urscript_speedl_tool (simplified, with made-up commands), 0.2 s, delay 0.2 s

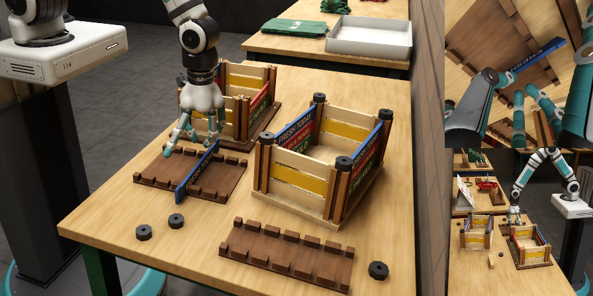R -47 463 825, 0 100 0, 93 0 -36, 20, tips 0 -18 147, 112 -37 129, 11 15 147, -11 15 147, -113 -37 129. Base. Camera 558, 0 51 86, 100 0 0

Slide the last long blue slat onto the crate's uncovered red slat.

speedl(in_tool([-0.023, 0.003, 0.029, 0.00, 0.00, 0.00]), a=5)
rq_move(223)
set_thumb([0.000, 0.000, 0.000])
set_index([0.000, 0.000, 0.000])
set_middle([0.000, 0.000, 0.000])
set_ring([0.000, 0.000, 0.000])
set_little([0.000, 0.000, 0.000])
set_base([0.000, 0.000, 0.00])
